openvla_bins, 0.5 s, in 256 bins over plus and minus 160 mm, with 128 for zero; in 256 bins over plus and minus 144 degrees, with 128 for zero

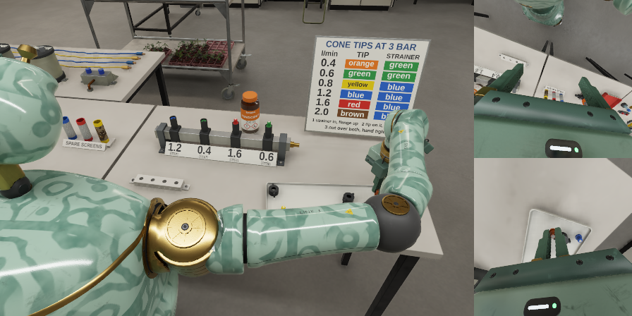R 380 86 824, 3 74 67, 46 59 -67, 10. L -471 -101 596, 3 74 67, -100 -1 6, 110. Base. Camera 674, -4 -75 -66

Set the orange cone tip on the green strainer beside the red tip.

77 66 106 128 117 118 18 128 128 128 128 128 128 255 128 128 128
